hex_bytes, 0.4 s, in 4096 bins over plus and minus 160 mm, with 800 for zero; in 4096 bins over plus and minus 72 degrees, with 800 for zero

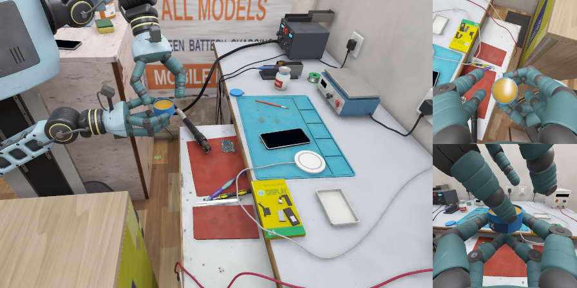R -116 388 516, 97 2 24, 24 0 -97, 39, tips 19 -27 130, 19 29 131, -19 5 130, -19 -4 130. L -109 328 511, 25 82 -52, -91 1 -42, 61, tips 19 39 131, 19 -38 131, -19 -38 131, -19 39 131. Camera 637, 3 68 73, 100 -4 0

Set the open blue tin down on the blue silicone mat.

7FE7FD807800800800C828008008008008008008008008008008008007BA80288D80080080078F800800800800800800800800800800800800
